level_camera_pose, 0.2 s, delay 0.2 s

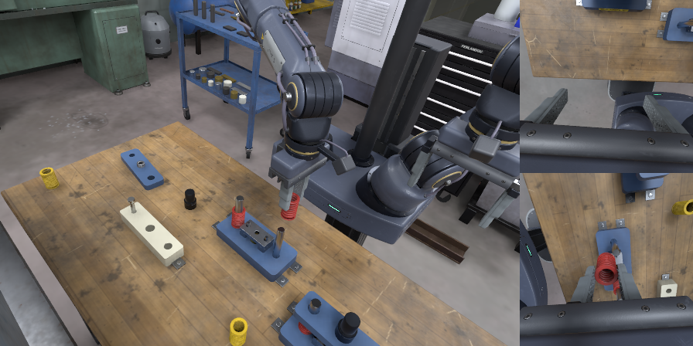R 105 444 454, 0 100 0, -71 0 -70, 31. L 346 346 380, 0 100 0, -70 0 71, 110. Base. Camera 636, 6 64 76, 100 -9 0
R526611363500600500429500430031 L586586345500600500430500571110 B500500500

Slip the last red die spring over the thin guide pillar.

R523613360500600499429499430000 L587586345
